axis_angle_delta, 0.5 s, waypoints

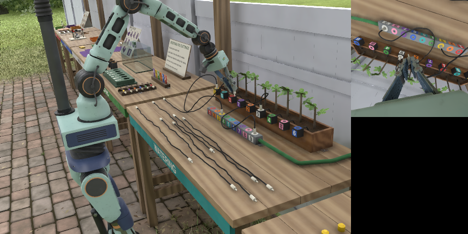R 670 -33 1079, 47 -8 -88, -43 85 -31, 10. Base. Camera -160 -1485 1595, 32 87 -36, 92 -38 -9

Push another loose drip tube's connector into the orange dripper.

position: 6.0 2.7 -2.0; rotation: 0.63 -0.41 -0.65 26.0; gripper: 0.0
